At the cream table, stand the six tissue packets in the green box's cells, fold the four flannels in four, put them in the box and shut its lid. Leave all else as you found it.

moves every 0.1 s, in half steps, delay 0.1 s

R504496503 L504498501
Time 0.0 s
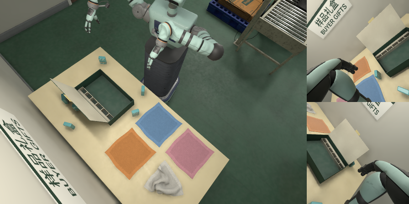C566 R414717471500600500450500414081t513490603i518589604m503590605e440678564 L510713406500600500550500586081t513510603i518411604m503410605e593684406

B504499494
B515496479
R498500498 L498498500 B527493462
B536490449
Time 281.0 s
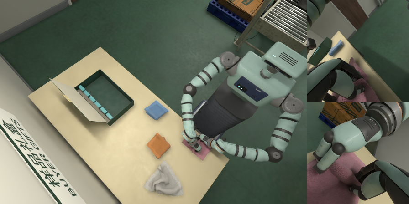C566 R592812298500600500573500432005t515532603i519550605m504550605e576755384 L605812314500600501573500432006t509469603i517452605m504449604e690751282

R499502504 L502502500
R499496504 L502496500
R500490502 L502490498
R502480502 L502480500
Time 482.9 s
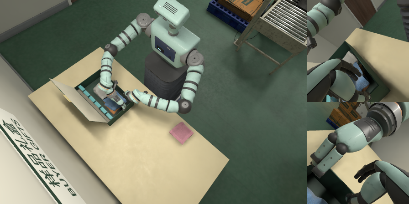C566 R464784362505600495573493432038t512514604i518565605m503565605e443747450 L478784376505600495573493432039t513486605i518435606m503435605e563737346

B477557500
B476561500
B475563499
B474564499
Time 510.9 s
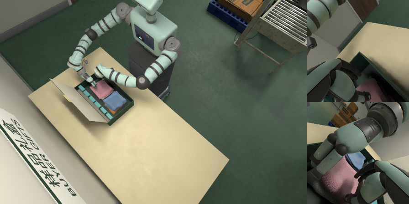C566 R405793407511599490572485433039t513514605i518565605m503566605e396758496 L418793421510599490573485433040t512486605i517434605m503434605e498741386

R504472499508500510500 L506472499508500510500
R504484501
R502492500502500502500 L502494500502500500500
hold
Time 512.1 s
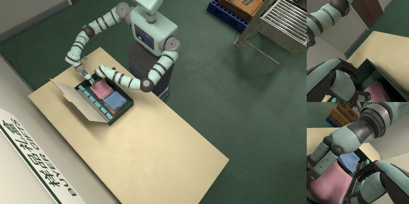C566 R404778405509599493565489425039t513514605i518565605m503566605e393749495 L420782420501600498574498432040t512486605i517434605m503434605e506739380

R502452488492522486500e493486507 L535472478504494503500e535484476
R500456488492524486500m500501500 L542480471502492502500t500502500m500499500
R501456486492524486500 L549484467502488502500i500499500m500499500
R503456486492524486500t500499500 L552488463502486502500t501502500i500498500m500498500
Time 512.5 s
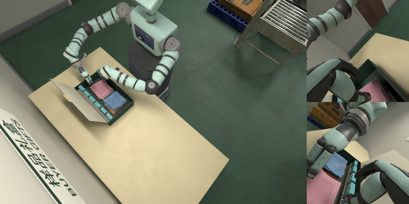C566 R404769403516598487552480417040t513513605i518566605m503566605e391747497 L426777415499600500576501436041t512487605i517434605m503433605e512736376

R503456486493526484500 L552488463502486500500
R503454486493526484500i500501500m500501500 L554488463502486500500t500502500i500498500
R502454488492524486500 L554488463502488500500m500499500
R502456488492524486500t500499500 L554488463502488500500t500502500i500498500m500498500
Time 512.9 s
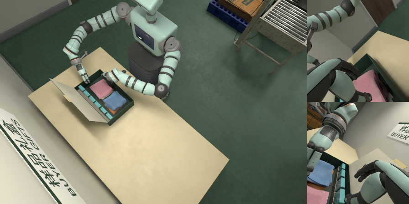C566 R404760399524595478532471410042t512512605i518566605m503567605e390745499 L438775407497600501583503445045t513489605i518432605m503432605e527735370

R501456486492526486500 L552486463500486502500i500499500
R501456486492526486500 L551488465500486502500t500502500i500499500
R503458484493524484500 L551490465502486500500i500499500
R502460480493524484500 L549492465502488500500
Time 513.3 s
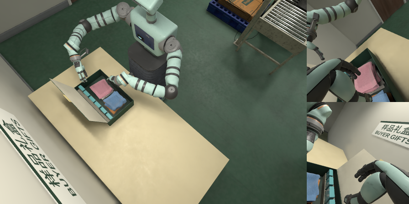C566 R405750395528590467511463408043t512512605i518567605m503567605e389743500 L449773398496600501588505453048t513491605i518430605m503430605e541733368

R499462471492524486500 L548494464500488500500
R497464463492526486500 L548496464500488500500
R497464461492526486500 L548500464502488500500
R500464459492526486500 L546500464500488500500
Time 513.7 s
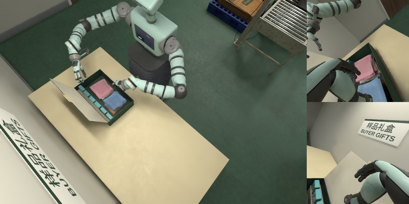C566 R404741387531584456486458410043t512512605i518567605m503567605e390739496 L461772389495600502593506463049t513492605i518430605m503430605e558730368

R498464459492526486500 L545500466500488502500
R497464461492524486500 L545500466500490502500
R497462461492524486500 L545500466500490500500
R497464461492526486500 L545500466500488500500
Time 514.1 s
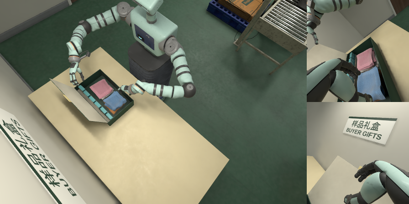C566 R403734377531578446465456417043t512512605i518567605m503567605e393736488 L471773380493600502596507471049t513492605i518430605m503430605e569727371

R497466461492526486500 L543498465500488500500
R497464461492526486500 L545500466500488500500
R495468462492524486500 L545500466500488500500
R491478464494520491500 L545498466500488500500
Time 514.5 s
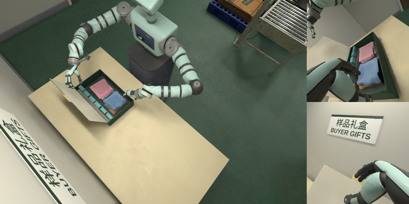C566 R402727369528573437448457427043t512512605i518567605m503567605e396735482 L479773373493600501598507479049t513492605i518430605m503430605e577724374

R482492466497512495500 L543500465500488500500
R475506469498506498500 L543500467500490502500
R473512472 L543500467500490500500
R471514472 L543498467500488500500
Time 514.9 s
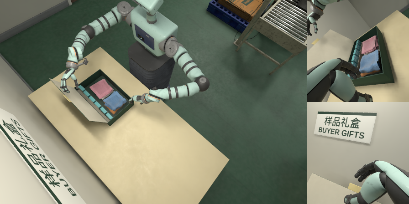C566 R398725360525570433438458433043t512512605i518567605m503567605e401732474 L489774365492600501599508488049t513492605i518430605m503430605e585720378

R471514472 L543498467500488500500
R474512475 L540500471500490500500
R479508482 L528498479500492500500
R484504489 L518496489498496500500
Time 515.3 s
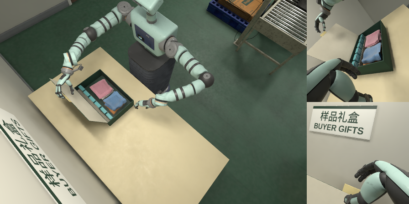C566 R392729353525570433438458433043t512512605i518567605m503567605e406730469 L498774357491600501600509497049t513492605i518430605m503430605e590715382

R493502497 L509496498
hold
hold
hold
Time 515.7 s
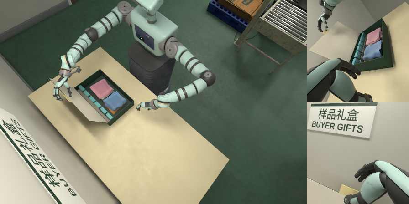C566 R390730351525570433438458434043t512512605i518567605m503567605e408729466 L501774355491600500600509498049t513492605i518430605m503430605e591714383

hold
R501496506
R500496508 L497496504
hold
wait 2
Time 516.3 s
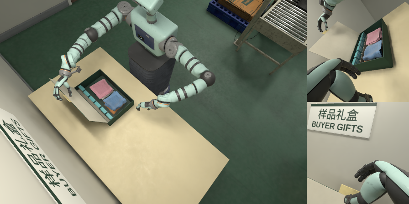C566 R390730351525570433438458434043t512512605i518567605m503567605e408729467 L500774355491600500600509498049t513492605i518430605m503430605e591714383

R503500507t500502500i500499500m500499500
R503506507t501507499i499496500m500498499
R503510507t500503500i500498500m500498500
R503514507t500504500i500497500m500498500
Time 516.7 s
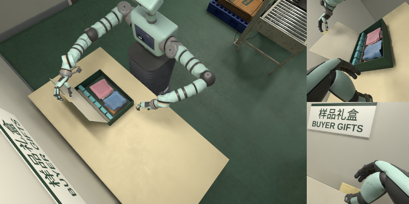C566 R390732351525570433438458434038t513515604i518565605m503566605e408730467 L500774355491600500600509498049t513492605i518430605m503430605e591714383

R502516509t501512498i500492499m500495499
R504514509t500504500i500495500m500496500
R504510509t500502500i500496500m500495500
R505508507m500496501
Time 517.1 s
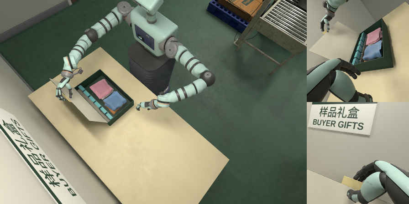C566 R391736352525570433438458434026t513522604i518559605m503562605e407733468 L500774355491600500600509498049t513492605i518430605m503430605e591714383

R503504507t500503500i500498500m500499500
Rt500510498i500494499m500498499
Rt500501500i500499500m500499500
Rt500499500i500499500m500498500
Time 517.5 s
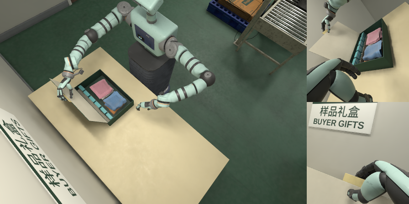C566 R391737353525570433438458434019t513526604i518555605m503559605e406734469 L500774355491600500600509498049t513492605i518430605m503430605e591714383

Rt500498500m500500501
Rt500506499i500496500m500499500
Rt500499500i500501500
Rt500504499i500497499m500497499
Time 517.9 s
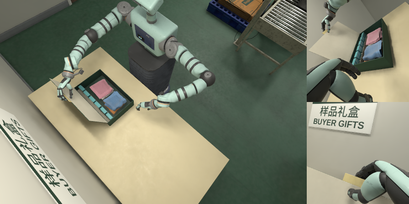C566 R391737353525570433438458434017t513526603i518554605m503558605e406734469 L500774355491600500600509498049t513492605i518430605m503430605e591714383

Rt500496501i500501500m500498500
hold
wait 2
R504496509
R506494511
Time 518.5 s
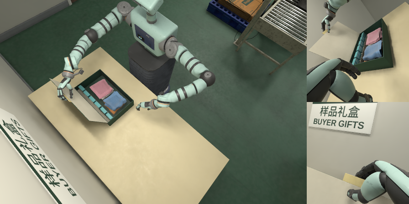C566 R391737353525570433438458434020t513523604i518555605m503556605e406734469 L500774355491600500600509498049t513492605i518430605m503430605e591714383

R508492514500498502500
R510492514
R511492516500498502500
R513490517500496502500
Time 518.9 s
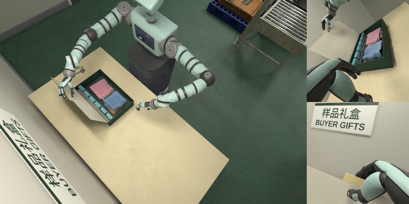C566 R393736355525570433439457433020t513523604i518555605m503556605e405735471 L500774355491600500600509498049t513492605i518430605m503430605e591714383

R515490519500496502500
R518490524499496504500e484502517
R519488526499496504500
R519488526499496504500
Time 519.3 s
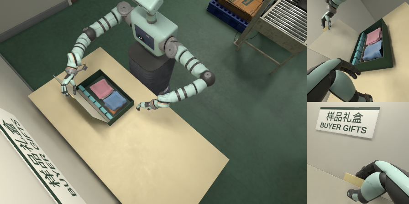C566 R396734358525570433442455432020t513523604i518555605m503556605e402736474 L500774355491600500600509498049t513492605i518430605m503430605e591714383

R521490526499494504500
R523492527499494504500
R523492529499494504500
R523492529497494504500
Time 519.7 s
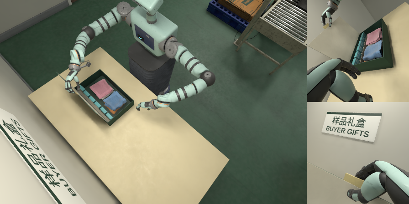C566 R402733364525571434447453430020t513523604i518555605m503556605e398739480 L500774355491600500600509498049t513492605i518430605m503430605e591714383

R521494528497496504500
R523494529499496504500
R523496529499494504500
R523496529499494504500
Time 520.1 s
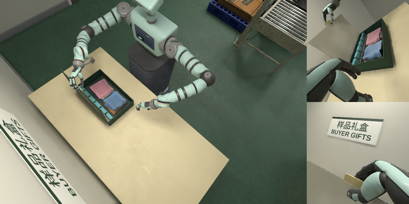C566 R406732369525571434450451429020t513523604i518555605m503556605e396740483 L500774355491600500600509498049t513492605i518430605m503430605e591714383

R525498531499494504500
R527500532499494506500
R527502532497494506500
R525504531499494504500
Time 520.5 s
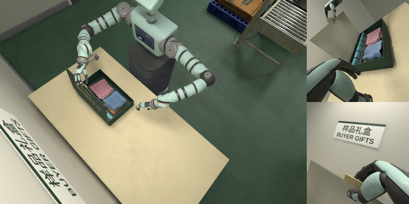C566 R412732375525571434455448427020t513523604i518555605m503556605e395743487 L500774355491600500600509498049t513492605i518430605m503430605e591714383

R523502531499494504500
R523504529497496504500
R520504524497496504500
R516504521500496502500
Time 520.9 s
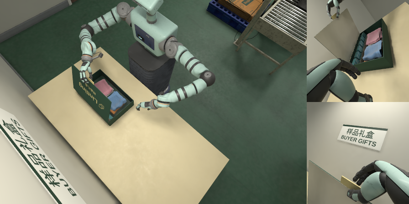C566 R417734381525571434460445427020t513523604i518555605m503556605e393746491 L500774355491600500600509498049t513492605i518430605m503430605e591714383

R513502517500498502500
R508500512500498502500
hold
R501498504
